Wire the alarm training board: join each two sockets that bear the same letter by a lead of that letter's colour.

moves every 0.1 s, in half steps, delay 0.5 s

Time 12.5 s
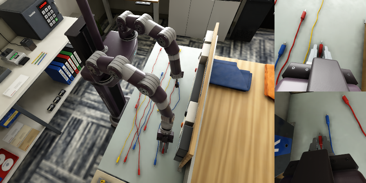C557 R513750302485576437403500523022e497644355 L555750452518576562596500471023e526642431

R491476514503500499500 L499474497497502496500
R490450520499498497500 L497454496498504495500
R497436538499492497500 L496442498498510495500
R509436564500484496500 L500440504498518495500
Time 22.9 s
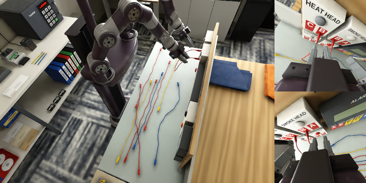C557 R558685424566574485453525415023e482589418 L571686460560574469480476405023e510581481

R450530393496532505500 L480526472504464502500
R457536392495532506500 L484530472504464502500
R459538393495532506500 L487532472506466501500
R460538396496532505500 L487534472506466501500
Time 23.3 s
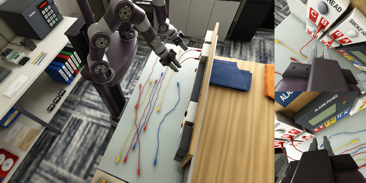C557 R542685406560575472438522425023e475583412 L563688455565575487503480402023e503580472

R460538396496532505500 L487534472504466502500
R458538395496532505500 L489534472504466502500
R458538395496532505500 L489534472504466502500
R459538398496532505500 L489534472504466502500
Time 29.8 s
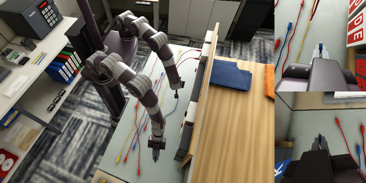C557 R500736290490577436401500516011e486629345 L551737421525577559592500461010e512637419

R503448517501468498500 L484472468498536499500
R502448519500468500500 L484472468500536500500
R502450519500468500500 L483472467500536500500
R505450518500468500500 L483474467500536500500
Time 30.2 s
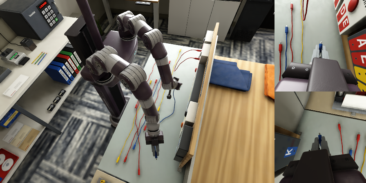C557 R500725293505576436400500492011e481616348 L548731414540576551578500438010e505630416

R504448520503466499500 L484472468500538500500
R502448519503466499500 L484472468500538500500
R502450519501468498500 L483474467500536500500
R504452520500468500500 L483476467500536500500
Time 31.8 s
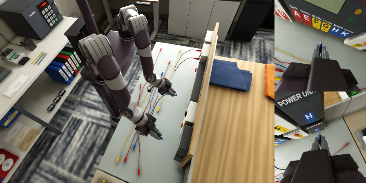C557 R506690307555576467448500414011e456586354 L537716382563577487480501402011e489610417

R510496498 L510498498
R504498500 L505498498
R502498501 L504498500
R502498501
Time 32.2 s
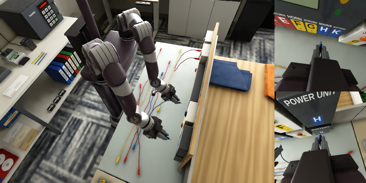C557 R515694306559577476462500408011e461590350 L542723372559577477463500407011e494618416

R501498503
hold
hold
hold
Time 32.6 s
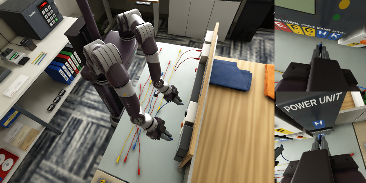C557 R518694305559577476462500407011e463592349 L545724370559577476462500407011e496620416

hold
hold
R500498504
R501498507
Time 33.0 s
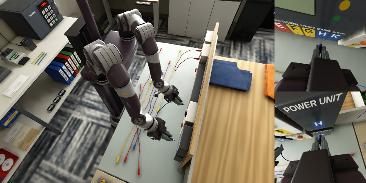C557 R518695305559577476462500407011e463592349 L546724370559577476462500407011e496620416

hold
hold
hold
R503498499 L506498501
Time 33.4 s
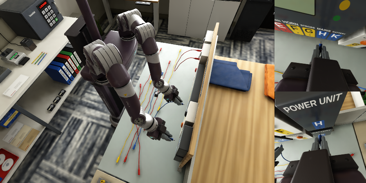C557 R518695305559577476462500407011e463592349 L546724370559577476462500407011e496620416

R504498495 L513500500
R509498491 L516502499
R512498488 L517502497
R515498492 L518498495
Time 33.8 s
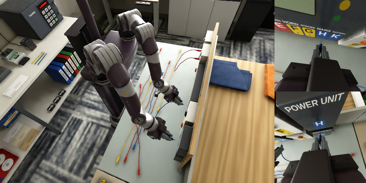C557 R518695305559577476462500407011e463592349 L546724370559577476462500407011e496620416

R513496495 L516498494
R512496499 L514498498
R512498499 L515496496
R512500497 L512496497
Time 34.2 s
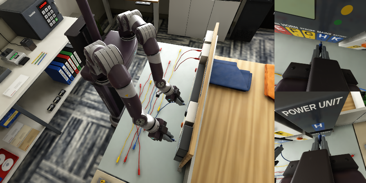C557 R520695303559577476462500407011e464592349 L549724370559577476462500407011e498621416

R512500497
hold
R509498500
hold
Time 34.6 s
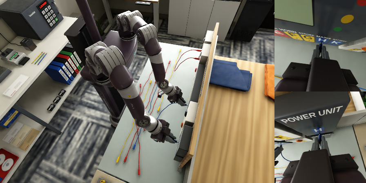C557 R523694302559577476462500408011e465594348 L551724368559577476462500407011e500622416

R509498500499498497500
hold
hold
R517498497 L519498494
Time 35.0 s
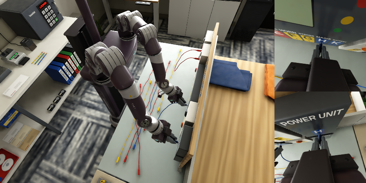C557 R523695301559577475462500408011e467594348 L551724368559577476462500407011e500623416

R525500494 L528498489
R530500493 L532498489
R530500493 L533498487
R530498493 L533498487
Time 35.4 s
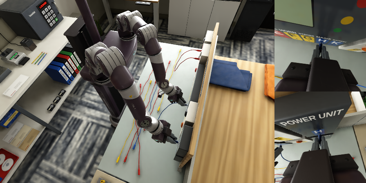C557 R523695301559577476462500407011e467594347 L551724368559577476462500407011e500623416

L533498487
R530500493 L533500487
R529502492 L530502488
R525502494 L527502491
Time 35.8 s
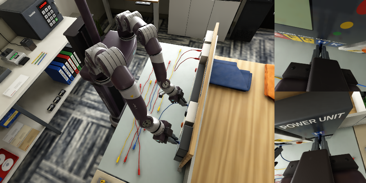C557 R525695301559577476462500408011e468595347 L552724368558578476462500407011e501624416

R520500496 L520500492
R512498499 L513498495
R505498503 L507498499
R503498504 L504498500
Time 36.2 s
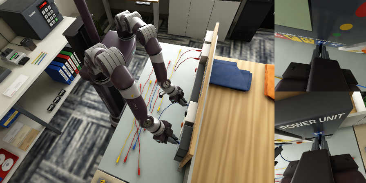C557 R525695301558578476462500408010e468596347 L553724368558578477462500407011e502624416

R502498505 L502498501
R502498505 L501498503
hold
hold
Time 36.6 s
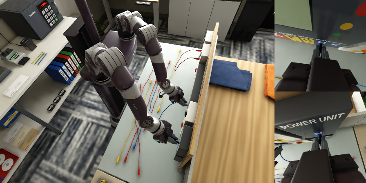C557 R525695301559577476462500408011e468595347 L553724368558578476462500407011e501623416

hold
R500498504500498500512 L501498503500500500512
hold
hold
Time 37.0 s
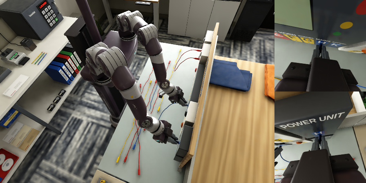C557 R525695301559577475462500408011e467595347 L553724368559577476462500407011e500623416

hold
R496496505 L496496503
R493490505 L491490505
R488482507 L485482508
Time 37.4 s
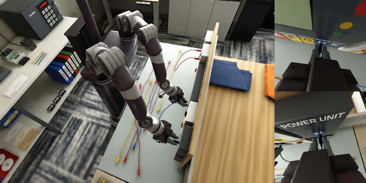C557 R525695301559577476462500407023e467595347 L553724368559577476462500407023e500623416

R476470513 L475468515
R467462522500504500500 L467458526498498499500
R463460540500512500500 L469460554499490497500
R460466559500520500500 L476472586500482500500
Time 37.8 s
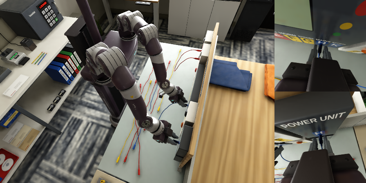C557 R524695301559577476463500407023e467594347 L553724368559577476462500407023e500623416

R462478573498528499500 L485482608502478501500
R467488577498534499500 L491488615502474501500
R472500575499536502500 L494492617500472500500
R478510572501536503500 L496494618501472498500
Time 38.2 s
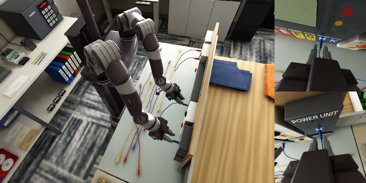C557 R519688304559577475461500408023e463589351 L547717372560577476463499407023e497616417

R484520565499536502500 L503498617501470498500
R488526561499536502500 L509502618502466501500
R493532556499536502500 L519508616502464501500
R498534555500536500500 L525512617500462500500
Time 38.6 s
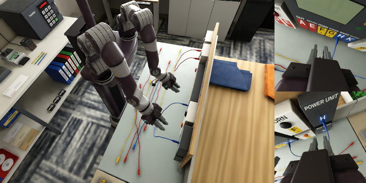C557 R512685319553576462442500418023e458582365 L544714393563577486479500402023e495607423

R501538552500536500500e533512518 L528514616501460498500e551508518
R501540552500536500500 L529514614501460498500
R502540555497536501500 L529514614503460499500
R502540555499536502500 L529516614502460501500
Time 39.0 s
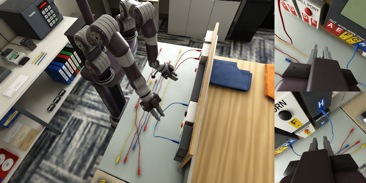C557 R509689333542576451423500436023e461583376 L545714417564577500501500400023e498603429

R503540553500536500500 L529516614500460500500
R503540553500536500500 L529514614501460498500
R501540552500536500500 L527514613501460498500
R501540552500536500500 L527514613500460500500
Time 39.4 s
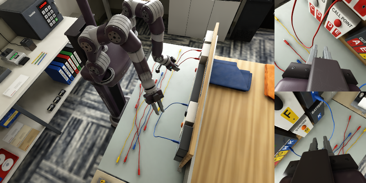C557 R510698344527576442409500458023e472588383 L550717440562577517528499404023e507604435

R501540552499534497500 L526514611502460501500
R501540554499534497500 L526514611503460499500
R501542554500536500500 L526514611501462498500
R501544554502536501500 L526514611501462498500
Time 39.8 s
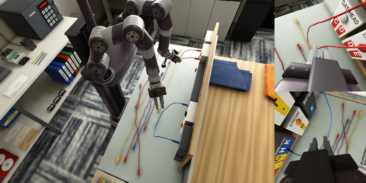C557 R512707355511576436401500483023e485596393 L557720464554577534554500416023e519607445

R502544550502534501500 L525516608500462500500
R500546545500532500500 L523520600502464501500
R499548535501526498500 L519526580503472499500
R496550522501518498500 L514532558501482498500
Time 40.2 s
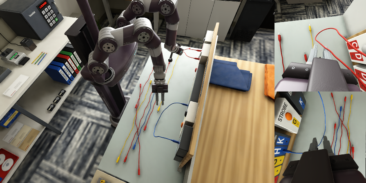C557 R513716367495576435400500509023e494606402 L563724487542577548575500434023e529611459

R495540506501510498500 L507530532501490498500
R495526497 L502522514
R496514494 L498514504
R495508496 L497508501
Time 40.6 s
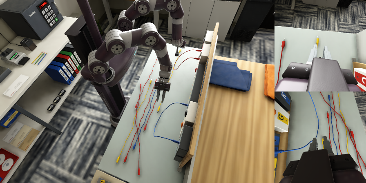C557 R514726377478576439406500533023e500617408 L568728508528577557589500455023e537616474

R496504498 L499504502
R498502499
hold
hold
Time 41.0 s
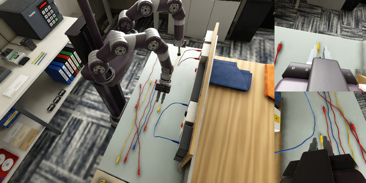C557 R514734379475576441408500539023e503626410 L570734515525577559592500461023e540623480

L496498498
hold
hold
L498498499
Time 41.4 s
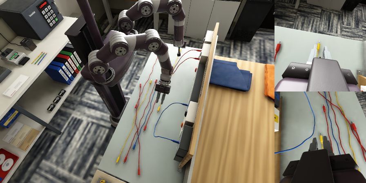C557 R513735379475576441408500539023e503627409 L570735515525577559592500461023e540624480

hold
hold
R497500496 L497498496
R495500496 L495496496
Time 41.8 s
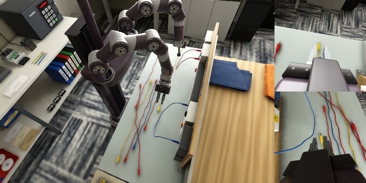C557 R513735379475577441408500539023e503627409 L570735515525577559592500461023e540624480

hold
hold
hold
hold
